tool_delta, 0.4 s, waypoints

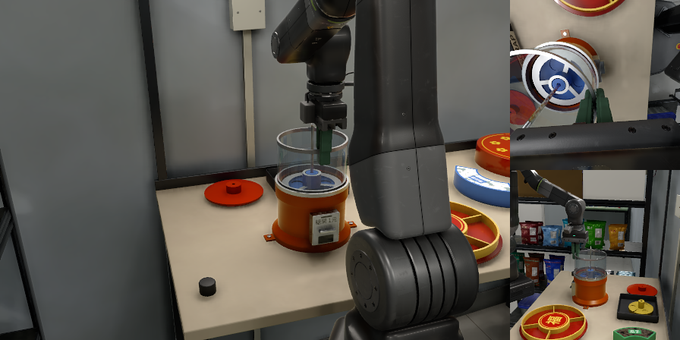R 125 357 920, 0 100 0, 21 0 -98, 4. Camera 1364, -1 38 92, 100 3 0

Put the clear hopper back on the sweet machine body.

R500500501500500500522
